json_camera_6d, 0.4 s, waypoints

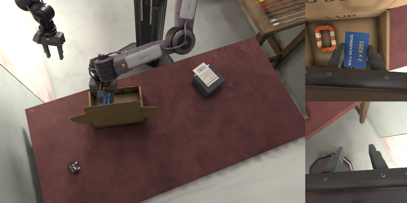R -453 -212 1125, -8 67 74, -99 -14 1, 50. L -207 -8 1082, -4 62 78, -100 -3 -2, 45. Base. Camera 1975, 3 -35 -94
{"right": {"position": [-0.453, -0.212, 1.125], "rotation": [-0.108, 0.730, -0.675, -0.991, -0.135, 0.013], "gripper": 0.050}, "left": {"position": [-0.207, -0.008, 1.082], "rotation": [-0.011, 0.783, -0.622, -0.999, -0.032, -0.023], "gripper": 0.045}, "base": [0.000, 0.000, 0.000]}

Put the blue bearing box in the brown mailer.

{"right": {"position": [-0.453, -0.212, 1.125], "rotation": [-0.108, 0.730, -0.675, -0.991, -0.135, 0.012], "gripper": 0.050}, "left": {"position": [-0.239, 0.025, 1.144], "rotation": [0.136, 0.776, -0.615, -0.991, 0.113, -0.076], "gripper": 0.042}, "base": [0.000, 0.000, 0.000]}
